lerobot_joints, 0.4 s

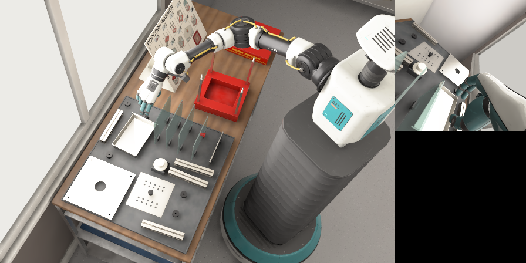R joints -3 70 88 90 -45 -40, 451 -544 199, 17 -7 -98, 88 46 12, 39, tips 15 20 124, 24 74 125, 6 74 125, -10 40 66, -21 39 59. Torso joints 455. Base. Camera 950 244 1583, -37 -36 -86, -79 61 8
{"j1.pos": -3.0, "j2.pos": 70.1, "j3.pos": 88.3, "j4.pos": 89.9, "j5.pos": -45.3, "j6.pos": -40.2, "grip.pos": 41, "thumb_x.pos": 15.1, "thumb_y.pos": 19.5, "thumb_z.pos": 124.1, "index_x.pos": 23.8, "index_y.pos": 73.7, "index_z.pos": 124.9, "middle_x.pos": 6.0, "middle_y.pos": 74.3, "middle_z.pos": 124.8, "ring_x.pos": -9.9, "ring_y.pos": 40.0, "ring_z.pos": 66.4, "little_x.pos": -21.4, "little_y.pos": 38.7, "little_z.pos": 59.4, "t1.pos": 454.5, "forward.pos": 0.0, "left.pos": 0.0, "turn_left.pos": 0.0}

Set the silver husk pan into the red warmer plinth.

{"j1.pos": 4.2, "j2.pos": 59.5, "j3.pos": 70.5, "j4.pos": 86.7, "j5.pos": -49.7, "j6.pos": -57.6, "grip.pos": 42, "thumb_x.pos": 15.2, "thumb_y.pos": 18.8, "thumb_z.pos": 124.0, "index_x.pos": 23.8, "index_y.pos": 73.9, "index_z.pos": 124.9, "middle_x.pos": 6.0, "middle_y.pos": 74.5, "middle_z.pos": 124.9, "ring_x.pos": -10.3, "ring_y.pos": 40.4, "ring_z.pos": 65.9, "little_x.pos": -20.9, "little_y.pos": 38.6, "little_z.pos": 60.1, "t1.pos": 454.5, "forward.pos": 0.0, "left.pos": -0.1, "turn_left.pos": 0.0}
